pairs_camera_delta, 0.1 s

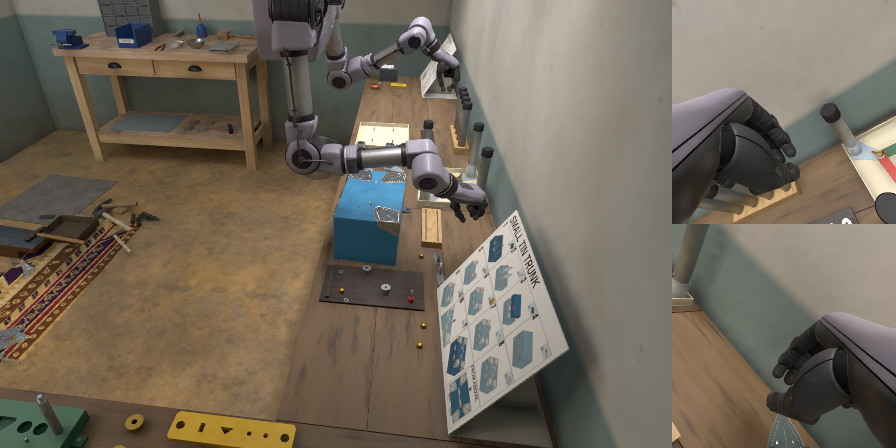R 364 -22 1271, 24 76 61, 93 -35 8, 17, tips 15 31 125, 22 62 126, 5 63 125, -11 40 66, -27 38 59. L 401 -495 1671, 5 84 55, -100 2 7, 6, tips 16 -36 125, 21 -58 125, 5 -57 125, -11 -40 66, -27 -38 59. Base. Camera 1623, 0 -84 -55

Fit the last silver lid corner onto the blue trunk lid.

R: position x=+6 y=+45 z=-10 rotation rx=-5.7 ry=+5.7 rz=+6.9 grip=-1 thumb thumb_x=+0 thumb_y=+0 thumb_z=+0 index index_x=+0 index_y=+0 index_z=-1 middle middle_x=+0 middle_y=-1 middle_z=+0 ring ring_x=+0 ring_y=+0 ring_z=+0 little little_x=+0 little_y=+0 little_z=-1 | L: position x=+0 y=+0 z=+0 grip=+1 thumb thumb_x=+0 thumb_y=+0 thumb_z=+0 index index_x=+0 index_y=+0 index_z=+0 middle middle_x=+0 middle_y=+0 middle_z=+0 ring ring_x=+0 ring_y=+0 ring_z=+0 little little_x=+0 little_y=+0 little_z=+0
